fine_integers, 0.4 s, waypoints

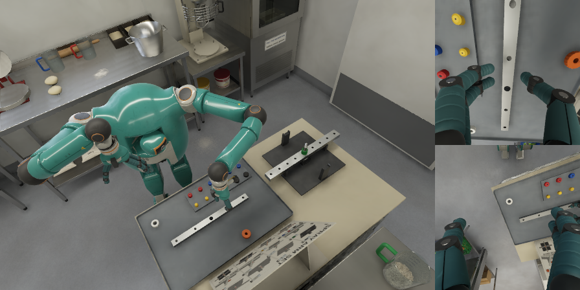R 366 -71 328, 0 0 -100, 0 100 0, 126, tips 0 -75 146, 12 74 147, -12 74 147. L 464 240 83, -1 -1 -100, 96 27 -1, 40, tips 0 29 145, 12 -28 146, -12 -28 146. Base. Camera 999 162 1099, -64 11 -76, 29 95 -10
36563,-7118,32765,39,31388,-42,12610,0,-7489,14558,1151,7363,14674,-1152,7363,14674,46441,23956,8280,-18944,-25024,231,3961,0,2895,14529,1151,-2778,14618,-1152,-2774,14617,0,0,0

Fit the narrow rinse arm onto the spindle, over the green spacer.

36548,-7117,32770,39,31389,-27,12610,0,-7487,14559,1151,7360,14675,-1152,7360,14675,48170,17505,5887,-18945,-25024,231,3938,0,2848,14519,1152,-2789,14612,-1152,-2729,14609,0,-1,0
